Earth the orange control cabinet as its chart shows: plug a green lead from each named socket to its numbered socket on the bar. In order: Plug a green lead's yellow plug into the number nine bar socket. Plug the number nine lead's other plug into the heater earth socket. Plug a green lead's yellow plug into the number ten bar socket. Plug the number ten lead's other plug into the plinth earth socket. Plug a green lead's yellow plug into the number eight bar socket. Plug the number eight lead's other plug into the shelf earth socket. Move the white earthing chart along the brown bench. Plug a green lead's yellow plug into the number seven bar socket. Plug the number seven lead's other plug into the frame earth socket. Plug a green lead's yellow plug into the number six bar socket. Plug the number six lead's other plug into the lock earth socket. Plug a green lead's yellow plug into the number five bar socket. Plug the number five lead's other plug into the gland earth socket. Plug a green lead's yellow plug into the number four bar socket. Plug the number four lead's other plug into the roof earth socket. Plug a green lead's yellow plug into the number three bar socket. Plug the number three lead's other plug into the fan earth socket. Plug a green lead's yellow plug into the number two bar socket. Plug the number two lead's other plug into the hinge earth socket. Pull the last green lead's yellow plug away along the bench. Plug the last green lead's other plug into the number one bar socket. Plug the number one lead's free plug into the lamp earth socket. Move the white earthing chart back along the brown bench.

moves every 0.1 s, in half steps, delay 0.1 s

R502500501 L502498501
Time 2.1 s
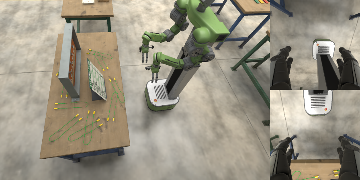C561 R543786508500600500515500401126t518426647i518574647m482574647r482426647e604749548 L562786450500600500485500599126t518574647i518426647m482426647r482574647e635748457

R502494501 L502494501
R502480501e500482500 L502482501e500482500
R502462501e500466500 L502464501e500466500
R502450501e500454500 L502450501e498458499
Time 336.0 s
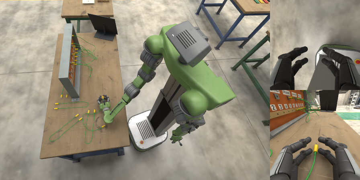C561 R446815401470531590595500532014t518484645i518514645m482514645r482486645e510748384 L635890321529596500411527463040t518528647i518472647m482472647r482528647e610753321

Ri500505502m500505502
hold
R500500500500500500500t500499500m500502501r500498501
Rr500498501
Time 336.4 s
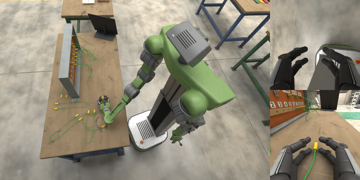C561 R447816401470531590595500532021t518482646i518519646m482518646r482482646e510748384 L635890321529596500411527463040t518528647i518472647m482472647r482528647e610753321

Rr500498501
Rm500491500r500499500
Rm500483493r500515495
Rm500485493r500517493
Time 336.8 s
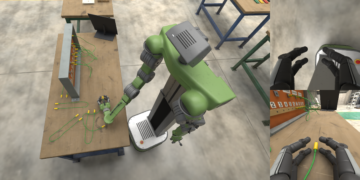C561 R446816401470531590595500532022t518481646i518519646m482515647r482482646e510748384 L635890321529596500411527463040t518528647i518472647m482472647r482528647e610753321

Rm500490494
R499500502m500494497r500508496
Rm500493497r500507497
hold
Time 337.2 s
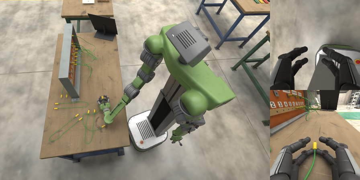C561 R446816401470531590595500532022t518481646i518519646m482508643r482490644e510748384 L635890321529596500411527463040t518528647i518472647m482472647r482528647e610753321

hold
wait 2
R502492501
R502480501
R499464502
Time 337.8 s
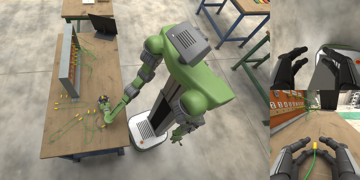C561 R447813401469531590595500532022t518481646i518519646m482508643r482490644e511748385 L635890321529596500411527463040t518528647i518472647m482472647r482528647e610753321

R499454502
R499456502
R500466500
R500482500
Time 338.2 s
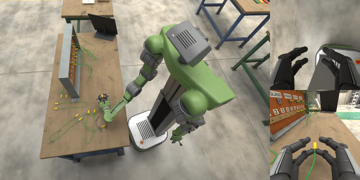C561 R446805401469531590595500532022t518481646i518519646m482508643r482490644e515746388 L635890321529596500411527463040t518528647i518472647m482472647r482528647e610753321

hold
hold
hold
R483496525499500491500
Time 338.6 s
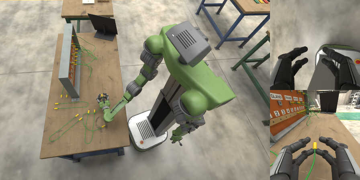C561 R446805401470531590595500532022t518481646i518519646m482508643r482490644e515746388 L635890321529596500411527463040t518528647i518472647m482472647r482528647e610753321

R463492552496498479500
R442490578493496471500
R428488596491494468500
R425486608491488470500e483488541
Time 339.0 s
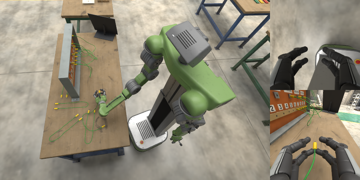C561 R435803415475540588592483534022t518481646i518519647m482508643r482490644e512744394 L635890321529596500411527463040t518528647i518472647m482472647r482528647e610753321

R426484610488484476500e491488544
R432484612488480482500e499492545
R436484614489476489500e503494545 Le508500501
R438480613491472496500
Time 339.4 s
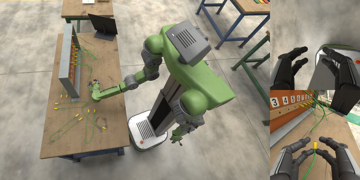C561 R420801439470551581584473547022t518481646i518519647m482508643r482490644e510742403 L635890321529596500411527463040t518528647i518472647m482472647r482528647e610753321

R438478613492466503500
R439474605495462511500
R444472594499458519500
R450468574500458526500
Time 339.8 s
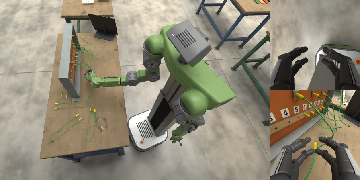C561 R407796461448551568570480568022t518481646i518519647m482508643r482490644e513742411 L635890321529596500411527463040t518528647i518472647m482472647r482528647e610753321

R457468558499456530500
R467470543498456532500
R476470531500456532500
R489476521502464527500
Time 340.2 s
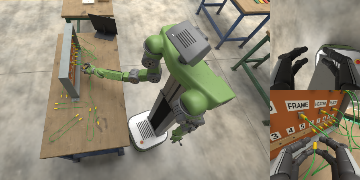C561 R398789470421538547549493587022t518481646i518519647m482508643r482490644e517742416 L635890321529596500411527463040t518528647i518472647m482472647r482528647e610753321

R499480519502474520500
R504482517501478518500e480434527 Le502500501
R507482516502478516500e490468524
R517490516501470513500e501494529
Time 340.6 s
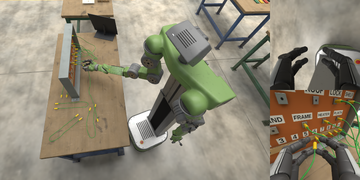C561 R398785474409526533534498594022t518481646i518519647m482508643r482490644e515731421 L635890321529596500411527463040t518528647i518472647m482472647r482528647e610753321

R533500520501460513500e504504536
R551514523501456509500e505512545
R559528524502454501500e503518551
R539548521499456491500e485522563 Le494500500
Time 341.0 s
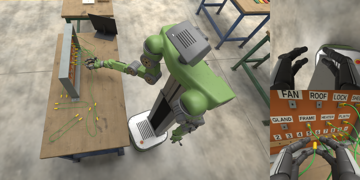C561 R407787477402521505504498600022t518481646i518519647m482508643r482490644e516733430 L635890321530596500411527463040t518528647i518472647m482472647r482528647e611753321

R503558514497460486500e462520571
R451540504498474488500
R415516491 Le496500500
R416498485502498496500
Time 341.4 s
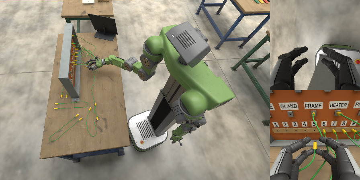C561 R400796478405527485485500599022t518481646i518519647m482508643r482490644e505736442 L635889322530596500411527463040t518528647i518472647m482472647r482528647e611753321

R440496484
R470494490
R491496496
hold
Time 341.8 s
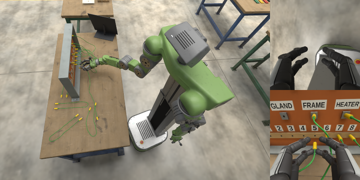C561 R391796476405528485484500599022t518481646i518519647m482508643r482490644e499735443 L635890321530596500411527463040t518528647i518472647m482472647r482528647e610753321

hold
hold
hold
R500498496
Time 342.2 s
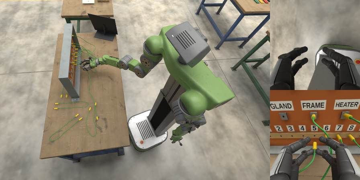C561 R391796476405528485485500599022t518481646i518519647m482508643r482490644e499735443 L635890321529596500411527463040t518528647i518472647m482472647r482528647e610753321

R500498494
hold
hold
hold
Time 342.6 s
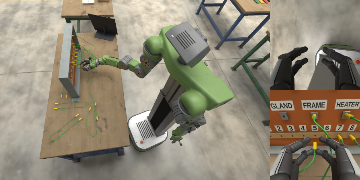C561 R391796476405528485485500599022t518481646i518519647m482508643r482490644e499735443 L635890321529596500411527463040t518528647i518472647m482472647r482528647e610753321

hold
R484500496500498494500e488496502
R470502494502498490500e479496504
R464500494
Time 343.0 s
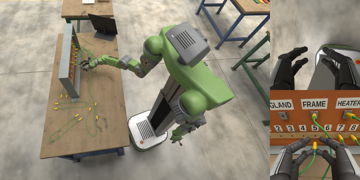C561 R388796475406531485484500599022t518481646i518519647m482508643r482490644e497735443 L635890321529596500411527463040t518528647i518472647m482472647r482528647e611753321

R466500494
R470496494
R478498495
R484498496
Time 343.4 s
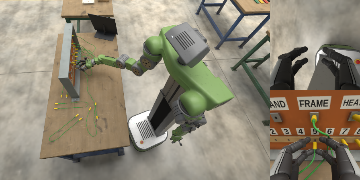C561 R382796474407532485484500599022t518481646i518519647m482508643r482490644e491734444 L635890321529596500411527463040t518528647i518472647m482472647r482528647e611753321

R488498497
R493498497
hold
hold
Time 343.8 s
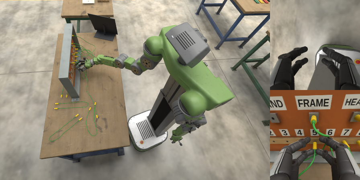C561 R380796474407532485484500599022t518481646i518519647m482508643r482490643e490734445 L635890321529596500411527463040t518528647i518472647m482472647r482528647e611753321

hold
R497498497500500500500
hold
R491496496
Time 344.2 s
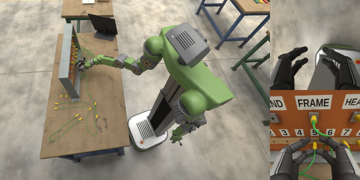C561 R380796474407533485484500599022t518481646i518519647m482508643r482490643e490733445 L635890321529596500411527463040t518528647i518472647m482472647r482528647e611753321

R484496496
R480496496e488504502
R478496495e489508500
R476494495e489506500 Le496500498
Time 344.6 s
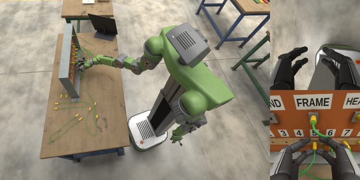C561 R379797474407533485484500599022t518481646i518519647m482508642r482490643e489734445 L636890321529596500411527463040t518528647i518472647m482472647r482528647e612753321

R476494495m500494498
R489496495e502508496
R497496497m500494498e515516491
R503498497e519520491
